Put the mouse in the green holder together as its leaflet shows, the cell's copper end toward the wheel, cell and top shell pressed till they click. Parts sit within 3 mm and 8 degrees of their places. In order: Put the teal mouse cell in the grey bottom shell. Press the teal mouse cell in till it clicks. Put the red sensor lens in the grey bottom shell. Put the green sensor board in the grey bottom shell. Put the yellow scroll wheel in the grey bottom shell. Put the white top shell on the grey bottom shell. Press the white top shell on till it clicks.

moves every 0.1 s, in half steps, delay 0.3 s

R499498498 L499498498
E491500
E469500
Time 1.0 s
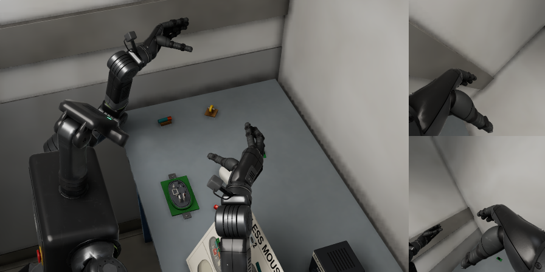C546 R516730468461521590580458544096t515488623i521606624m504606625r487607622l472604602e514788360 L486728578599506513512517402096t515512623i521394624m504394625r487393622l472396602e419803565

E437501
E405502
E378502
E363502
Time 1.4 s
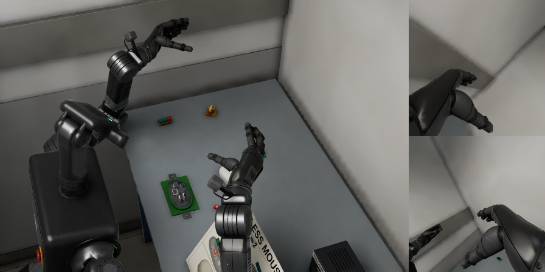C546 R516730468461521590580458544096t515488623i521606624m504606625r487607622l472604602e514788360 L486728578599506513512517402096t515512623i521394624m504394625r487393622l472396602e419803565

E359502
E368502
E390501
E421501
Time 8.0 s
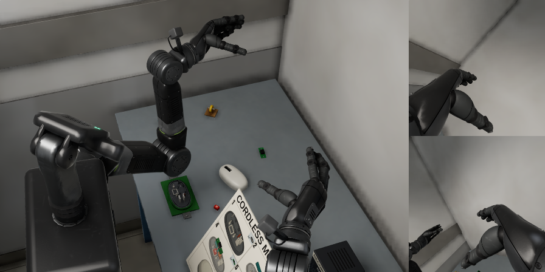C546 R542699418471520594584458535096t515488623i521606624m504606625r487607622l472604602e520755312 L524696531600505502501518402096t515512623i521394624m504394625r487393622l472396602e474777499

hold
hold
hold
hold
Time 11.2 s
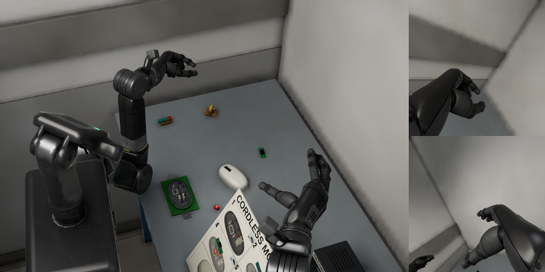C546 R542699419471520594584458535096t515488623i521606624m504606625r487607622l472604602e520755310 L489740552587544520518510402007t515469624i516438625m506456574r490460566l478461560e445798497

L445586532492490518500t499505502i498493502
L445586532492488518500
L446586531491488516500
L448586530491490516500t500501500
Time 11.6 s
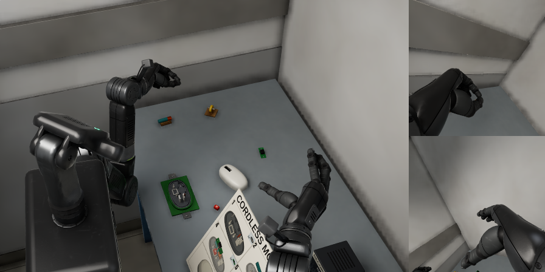C546 R541699418471520594584458535096t515488623i521606624m504606625r487607622l472604602e520755310 L475761560578558524524507403000t516463623i517444624m506456574r490460565l479461559e432805487

L448588530491490516500
L448588530491490516500e462508473
L448588530491488516500e466506475
L450586529492488515500e472506478
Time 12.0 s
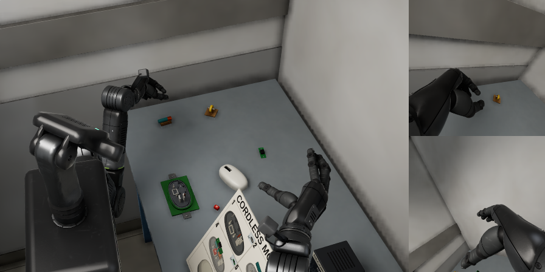C546 R541699418471520594584458535096t515488623i521606624m504606625r487607622l472604602e520755310 L465777565570567525530504405004t515467624i515439626m506456574r490460566l479461559e426807482

L453584527491490514500e479504482
L462570523492492511500
L475548516495494507500
L487528509498496505500
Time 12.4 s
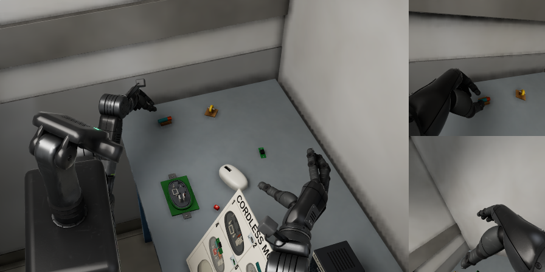C546 R541699418471520594584458535096t515488623i521606624m504606625r487607622l472604602e520755310 L454796572560576525537502407005t515468624i515439626m506456574r490460566l479461559e420809476

L495510503499498503500
hold
hold
hold
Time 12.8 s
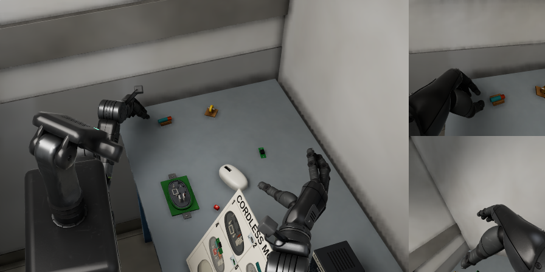C546 R541699419471520594584458535096t515488623i521606624m504606625r487607622l472604602e520755310 L448807576555580524541500409005t515468624i515439626m506456574r490460566l479461559e417809475

hold
L502496499
L504496498
L504496498
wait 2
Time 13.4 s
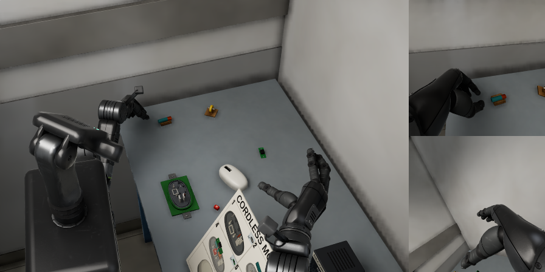C546 R541699419471520594584458535096t515488623i521606624m504606625r487607622l472604602e520755310 L448807575554581524541500409005t515468624i515439626m506456574r490460566l479461559e417809475

L508502502
L520508507
L539516513
L551522518500498500500
L556526520
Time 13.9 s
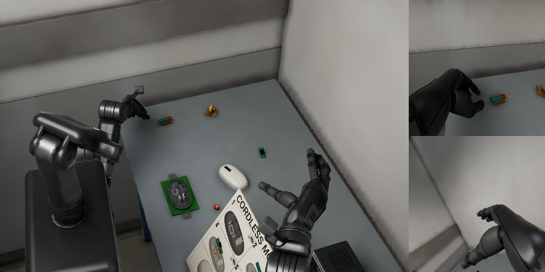C546 R541699418471520594584458535096t515488623i521606624m504606625r487607622l472604602e520755310 L448807576554581524541500409005t515468624i515439626m506456574r490460566l479461559e418809475

L552528520500496500500
L538526516
L525524512
L510522510
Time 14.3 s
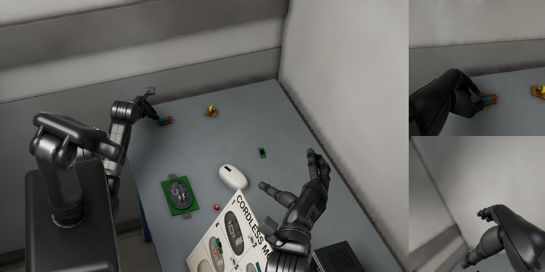C546 R541699419471520594584458535096t515488623i521606624m504606625r487607622l472604602e520755310 L459813580554581524542500409005t515468624i515439626m506456574r490460566l479461559e426809477

L503524510
L499520510
L499518510
L499514507
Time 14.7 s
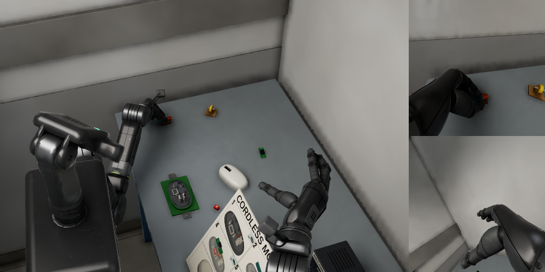C546 R541699419471520594584458535096t515488623i521606624m504606625r487607622l472604602e520755310 L463818583554581525543500410005t515468624i515439626m506456574r490460566l479461559e428809477

L500508504
hold
L500506500
Li500498500
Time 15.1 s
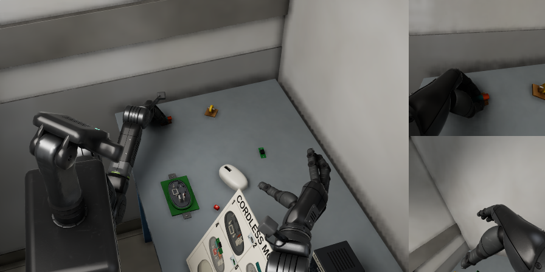C546 R541699418471520594584458535096t515488623i521606624m504606625r487607622l472604602e520755310 L463821584554580525543500410006t515469624i516440625m506456574r490460566l479461559e428808478

hold
Lt499498500i499497501
Li499497501
L501502497t500495499i500501500
L498500496t501491498i501506498m500500497r500500498l500500498
L498498496r500500497
L498496496t500494499i500504499m500500497l501500497
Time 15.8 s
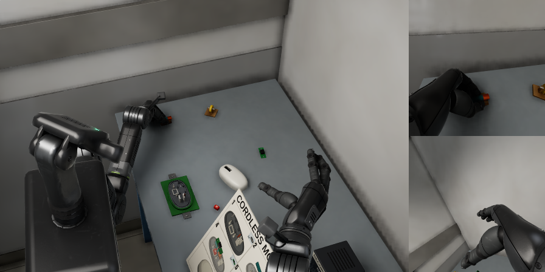C546 R541699418471520594584458535096t515488623i521606624m504606625r487607622l472604602e520755310 L463821584554580526543500410005t515468625i516440625m506456574r490460566l479461559e428808478

Lt500496499i500503499m500500497r500500497
Lt500497499i500502500m500500497l500500498
Lt500498499r500499498l500499499
Li500501500r499499500
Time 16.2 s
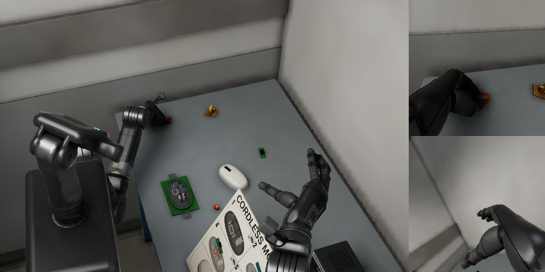C546 R541699419471520594584458535096t515488623i521606624m504606625r487607622l472604602e520755310 L463821584554581525543500410003t515466624i516440625m506456571r490460562l479461556e428809477

Lt500499500m500500501l500500501
Lt500497499i500503499r500500501
hold
Lt500495499i500504499m500500499r500500499l500500499
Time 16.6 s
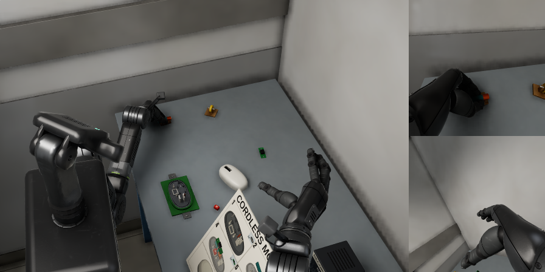C546 R541699419471520594584458535096t515488623i521606624m504606625r487607622l472604602e520755310 L463821584554581525543500410003t515466624i516440625m506456569r490459561l479460556e428809477

Lt500496499
hold
hold
L500494500
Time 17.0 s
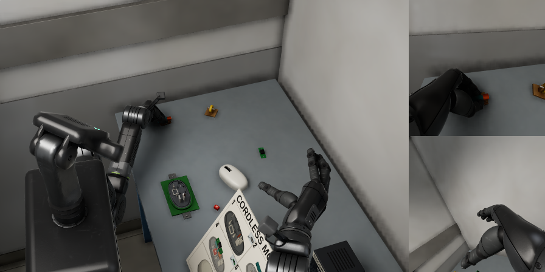C546 R541699419471520594584458535096t515488623i521606624m504606625r487607622l472604602e520755310 L463821584554581525543500410003t515466624i516441625m506456569r490459561l478460556e428809477

L500490500
L502484499
L502482499
L500484500
L499488498
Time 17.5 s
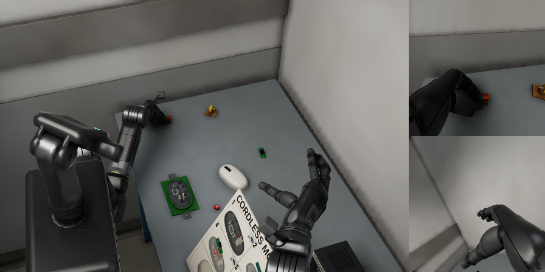C546 R541699419471520594584458535096t515488623i521606624m504606625r487607622l472604602e520755310 L463820584554581525543500410002t515466624i516441625m506456569r490459561l478460555e428808478

hold
Li500501500r500499500
L500498500t500502501i500499501m500500506r500500505l501501504
Lt500499501i500502501
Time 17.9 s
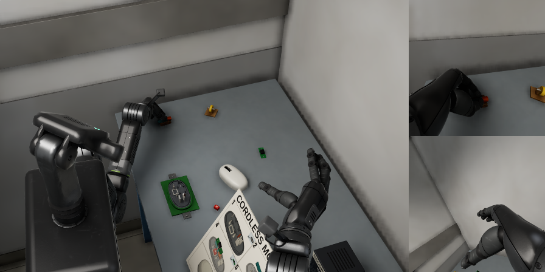C546 R541699419471520594584458535096t515488623i521606624m504606625r487607622l472604602e520755310 L463817584554581525543500410000t515462623i516444625m506456569r490459561l478460555e428808478

Li500503501
Lt500497501i501505500l500500501
Lt500503500i500498500
L499500498t500507500i499492499
L499502498500502500500
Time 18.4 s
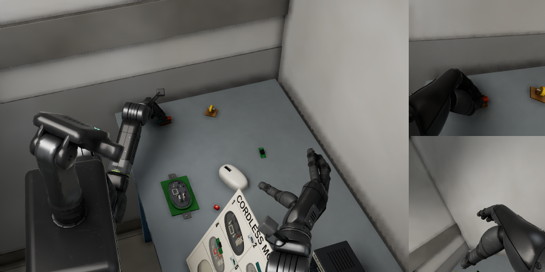C546 R541699419471520594584458535096t515488623i521606624m504606625r487607622l472604602e520755310 L463817584554581525543500410000t515462624i516445626m506456574r490460565l479461559e428808479

L499506498500504500500i499494500
L498508501500504500500
L498512501500504500500
L498510501500506500500
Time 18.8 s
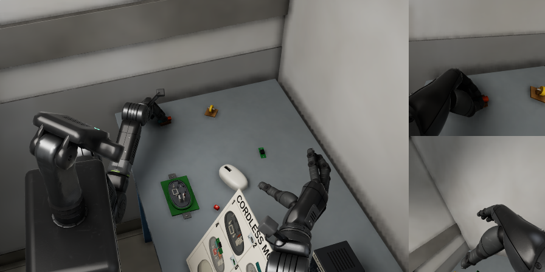C546 R541699419471520594584458535096t515488623i521606624m504606625r487607622l472604602e520755310 L463818584554581524542500409005t515468624i516440625m506456575r490459566l479461559e428808478

L499508498
L499504498
hold
hold
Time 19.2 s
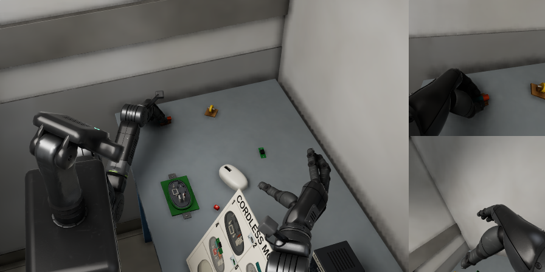C546 R541699419471520594584458535096t515488623i521606624m504606625r487607622l472604602e520755310 L462820584555581523539500408006t515468624i515438626m506456575r490459566l479461559e426808479

hold
Lt500495500i501505500
hold
Lt500495500i501506500
Lt500498499i500503499
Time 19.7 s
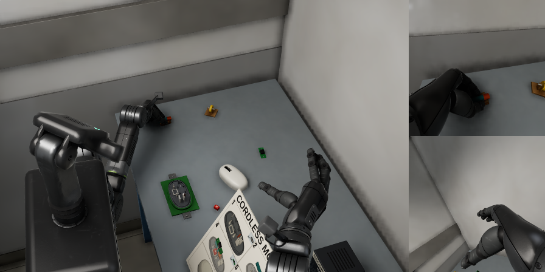C546 R541699419471520594584458535096t515488623i521606624m504606625r487607622l472604602e520755310 L462821584555581522539499408006t515468624i515438626m506456575r490459566l479461559e426808478

L500500500t500494498i501507497m500500497r500500498l500500498
Li501506498r500500497l501500497
Lm500500497
Lm500500497r500500497l501499498
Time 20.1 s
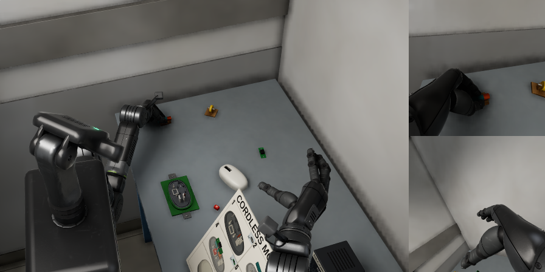C546 R541699418471520594584458535096t515488623i521606624m504606625r487607622l472604602e520755310 L462821584555581522539500408003t515466625i516441626m506456575r490459566l479461559e426808478

Lm500500497r500499498
Lr500499498l500499499
hold
hold
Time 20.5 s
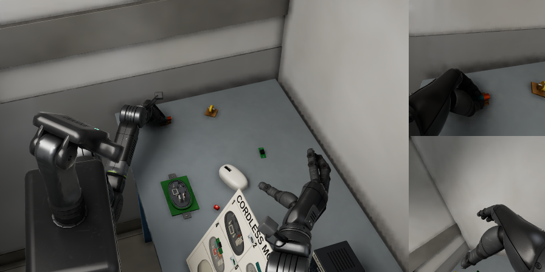C546 R541699418471520594584458535096t515488623i521606624m504606625r487607622l472604602e520755310 L462821584555581522539499408002t515466624i516442626m507456570r490459562l479460556e426808478

L502496499
L502492499
L500486500
L500482500
L499482498
L501486497
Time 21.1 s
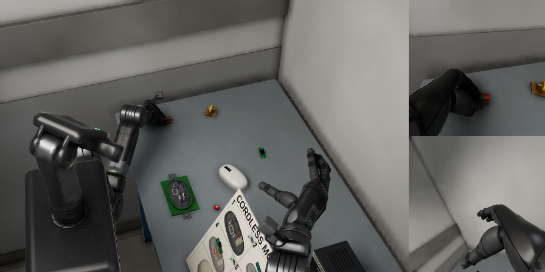C546 R541699419471520594584458535096t515488623i521606624m504606625r487607622l472604602e520755310 L462820584555581522539499408002t515466624i516442626m507456569r490459561l479460555e426808478

hold
hold
L500498500
hold
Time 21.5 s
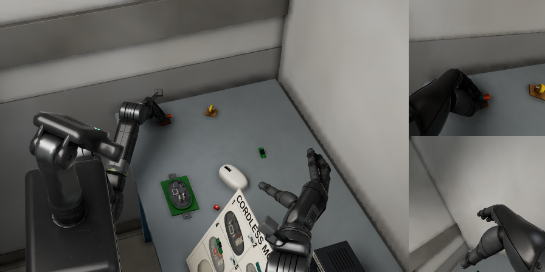C546 R541699419471520594584458535096t515488623i521606624m504606625r487607622l472604602e520755310 L462817584555581522539500408002t515466624i516442626m507456569r490459561l479460555e426808479

Lt502494499m500500499
hold
hold
L499498498
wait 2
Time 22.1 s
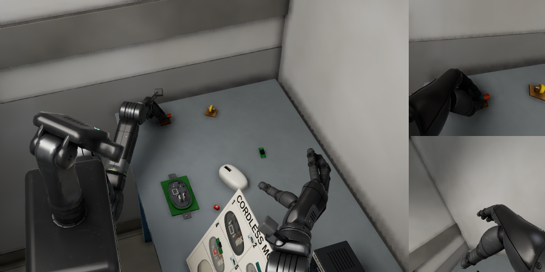C546 R541699419471520594584458535096t515488623i521606624m504606625r487607622l472604602e520755310 L462817584555581522539499408002t516466625i516442626m507456568r490459561l479460555e426808479

hold
L499488498501502502500
L500474496501504502500
L502460487502510499500
L504454478502516499500
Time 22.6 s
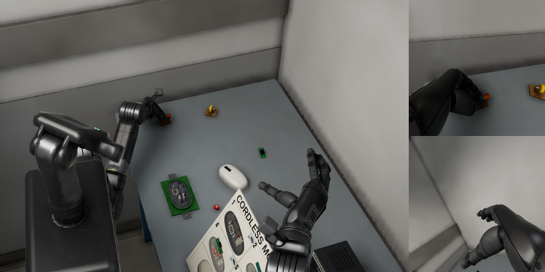C546 R541699419471520594584458535096t515488623i521606624m504606625r487607622l472604602e520755310 L462817584555581522538499408002t516466625i516442626m507456568r490459561l479460555e426808479

L505458463500524500500
L507468453500532500500
L507476451500536500500
L506478449500538500500
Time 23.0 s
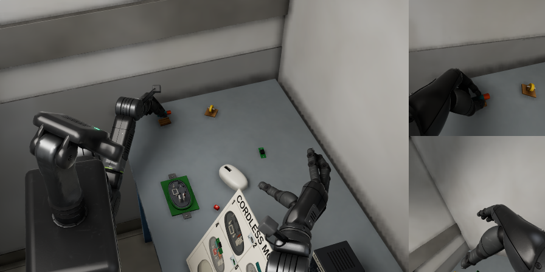C546 R541699419471520594584458535096t515488623i521606624m504606625r487607622l472604602e520755310 L463810581556581519531501405002t516466625i516442626m507456568r490459561l479460555e424808481

L508480448497538499500
L508484448497538499500t501493498l500500499
L509486450500538500500i500506498m500500499r500500499
L509486450500538500500t501492498i500507498r500500498l500500498
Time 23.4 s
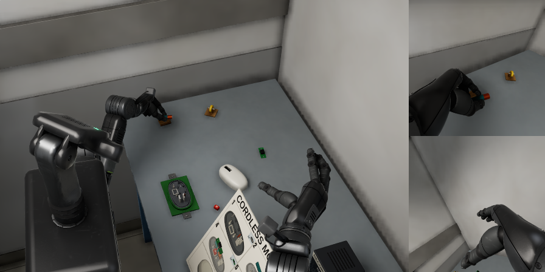C546 R541699419471520594584458535096t515488623i521606624m504606625r487607622l472604602e520755310 L465805569559581502503500400002t516466625i516442626m507456568r490459561l479460555e413807480

L509488450500538500500t501494498i500505498l500500499
L509490450499536498500t501495498r499500500
L511492449499536498500r500500501l500500501
L511494449500538500500i501505499
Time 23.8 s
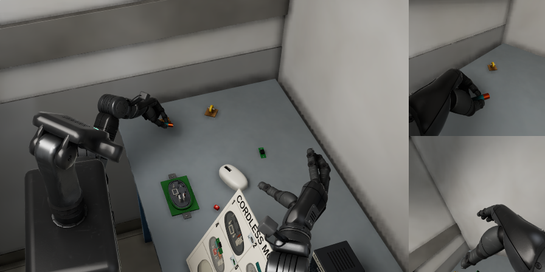C546 R541699419471520594584458535096t515488623i521606624m504606625r487607622l472604602e520755310 L466803559558581488480500402002t516465625i516442626m507456567r490459559l478460554e408806480

L511496449500538500500
L511498449500538500500
L510500447498538501500
L511500449498538501500
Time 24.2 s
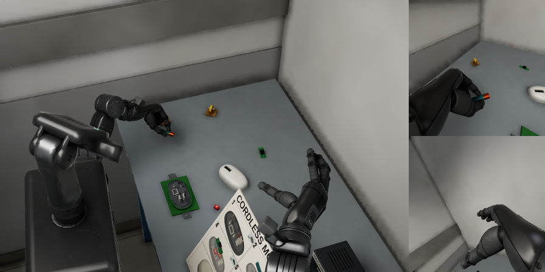C546 R541699418471520594584458535096t515488623i521606624m504606625r487607622l472604602e520755310 L468802548553581474455500411002t516466624i516442626m507456567r490459560l478460555e403805480

L511502449499536498500
L513504448499536498500
L512508446500538500500
L513508448500538500500
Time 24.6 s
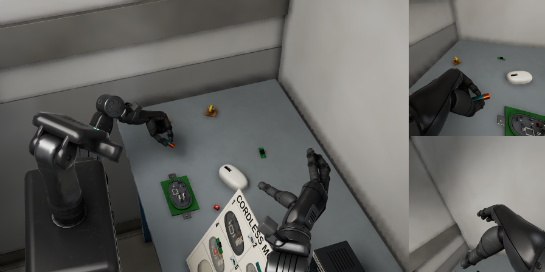C546 R541699419471520594584458535096t515488623i521606624m504606625r487607622l472604602e520755310 L470802537544581460433500426002t516465624i516442626m507456567r490459560l478460555e399803481

L512510450500536500500
L511510453498532501500
L508510464498526501500
L506506477500518500500
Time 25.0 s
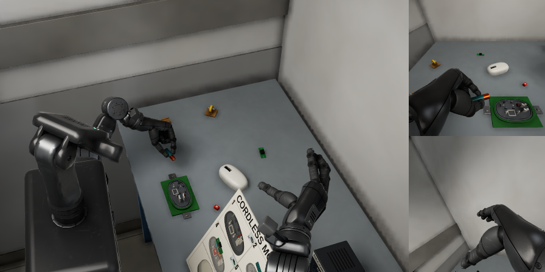C546 R541699418471520594584458535096t515488623i521606624m504606625r487607622l472604602e520755310 L472804526532581451416500445002t516465624i516442626m507456567r490459560l478460555e397803482

L502502487
L502500495
hold
hold
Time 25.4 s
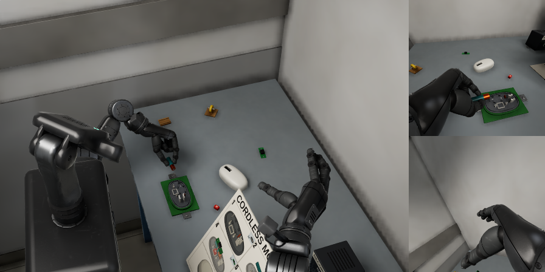C546 R541699419471520594584458535096t515488623i521606624m504606625r487607622l472604602e520755310 L473806519523581446408500460002t516465624i516442626m507456567r490459560l478460555e397802483

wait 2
L505502493t500495499m500500501l501500500
L510506485
L517514473500502500500
L523520463500504500500
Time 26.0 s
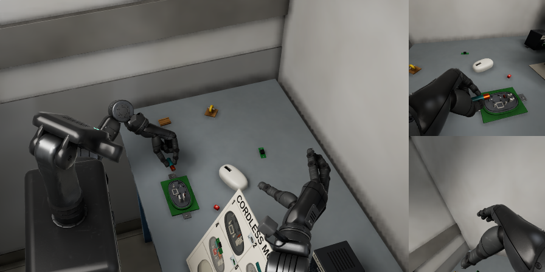C546 R541699419471520594584458535096t515488623i521606624m504606625r487607622l472604602e520755310 L473806519524581446408500460002t516465624i516442626m507456567r490459560l478460555e397802483

L528522455e512514468
L528524455500502500500e513514466
L524524460500502500500
L518522470
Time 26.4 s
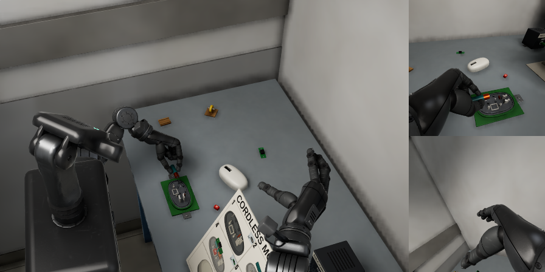C546 R541699418471520594584458535096t515488623i521606624m504606625r487607622l472604602e520755310 L476809513522581445408500462002t516465624i516442626m507456568r490459560l479460555e397803479

L513518482500502500500
L505512493
L502506499
hold
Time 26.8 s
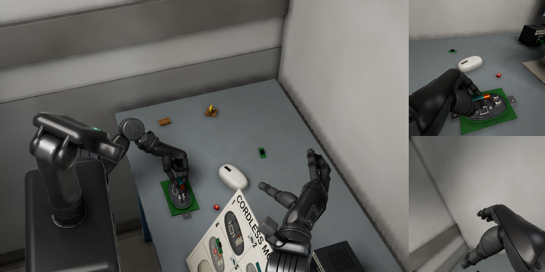C546 R541699418471520594584458535096t515488623i521606624m504606625r487607622l472604602e520755310 L481814506522581445407500463002t516465624i516442626m507456568r490459560l479460555e399806473

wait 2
L499500498
L499502498500498500500
L500506500
L500508500500498500500
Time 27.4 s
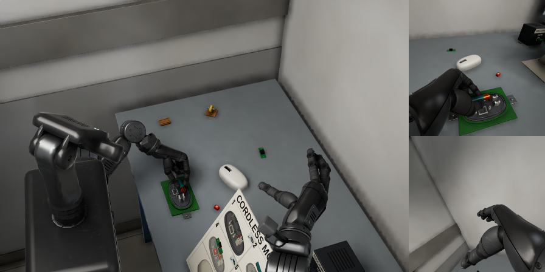C546 R541699418471520594584458535096t515488623i521606624m504606625r487607622l472604602e520755310 L481816506521581445407500463002t516465624i516442626m507456568r490459560l479460555e399806472

L500510500
L500508500e486494503
L500506500e481492510
L500504500e481492510
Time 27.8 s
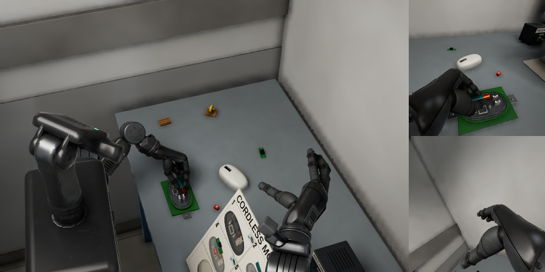C546 R541699418471520594584458535096t515488623i521606624m504606625r487607622l472604602e520755310 L481817506522581445407500462002t516465624i516442626m507456568r490459560l479460555e399806471

L500504500e489496506
Le495496503
Lt499495499i501507498
Lt499494499m500500499
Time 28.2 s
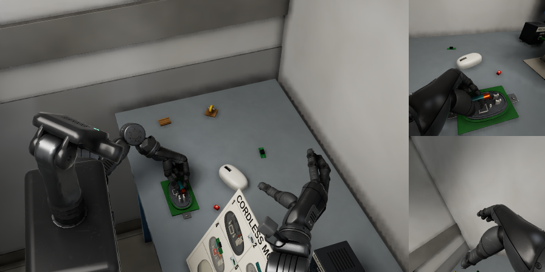C546 R541699418471520594584458535096t515488623i521606624m504606625r487607622l472604602e520755310 L481818506522581445407500462002t516465624i516441626m507456568r490459560l479460555e396805473

Lt499493498i501508497r500500499l500500499
Lt500497499i500504499
Lt500500499i500499500m500500501r500500501l500500501
Lt500501500r500500501l500500501
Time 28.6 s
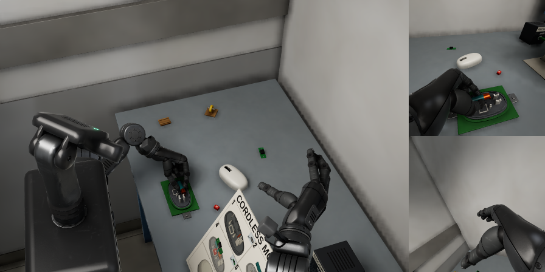C546 R541699418471520594584458535096t515488623i521606624m504606625r487607622l472604602e520755310 L481818506522581445407500462002t516465625i516442626m507456568r490459560l479460555e396804473

Lt500502500i500498500
Lt500502500i500498500
L502500499t500503500i500497500
Lt500503500i499496500
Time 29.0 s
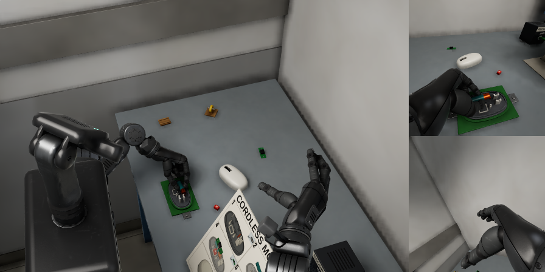C546 R541699418471520594584458535096t515488623i521606624m504606625r487607622l472604602e520755310 L481818506522581445407500462003t516466624i516441626m507456568r490459560l478460555e396804473

Lt500502500m500500502r500500501l500500501
Lm500501503r500501503l501501502
Lt499500500m500501504l501501503
L500496500i500501499r500501503
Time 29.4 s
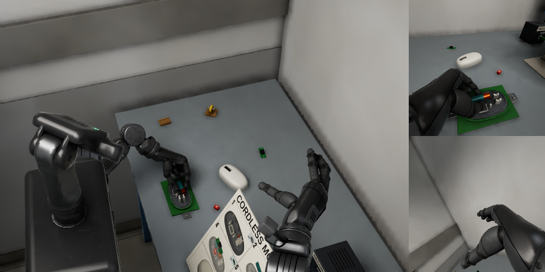C546 R541699418471520594584458535096t515488623i521606624m504606625r487607622l472604602e520755310 L481819506522581445407500462008t516470624i516437626m507456568r490459560l478460555e396804473

L500494500m500500502l500500502
L502488499m499500502r500500502l500500502
L502484499
L502482499
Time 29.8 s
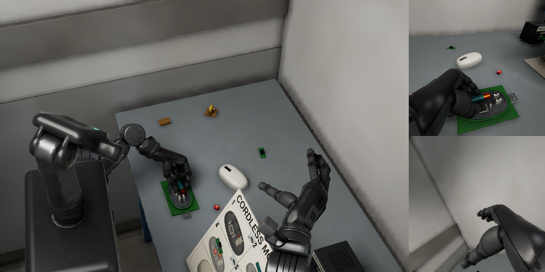C546 R541699418471520594584458535096t515488623i521606624m504606625r487607622l472604602e520755310 L481818506522581445407500462009t515470624i515436625m507457573r491460564l479461558e396804473

L502484499
hold
hold
L500498500
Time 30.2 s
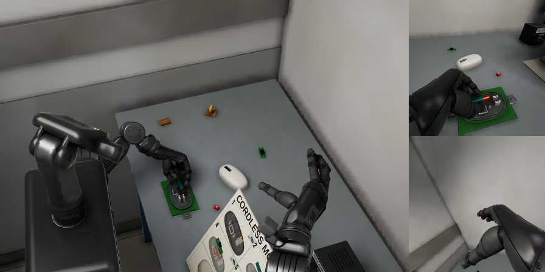C546 R541699418471520594584458535096t515488623i521606624m504606625r487607622l472604602e520755310 L481816506522581445407500462009t515470624i515437625m506457574r491460566l479461559e396804474

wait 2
Lt500497500i500501500
Lt500495500i500504500
Lt500495500
Lt500495500i500504500
Lt500495500i500504500
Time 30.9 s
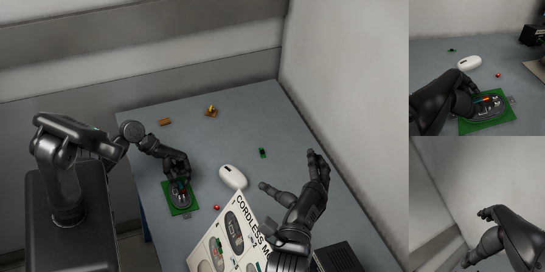C546 R541699418471520594584458535096t515488623i521606624m504606625r487607622l472604602e520755310 L481815506522581445407500462008t515470624i516437625m506457574r491460566l479461560e396804474

Lt500495500i501504500
Lt500495500i501504500
Lt500495500i501504500
Li500504500
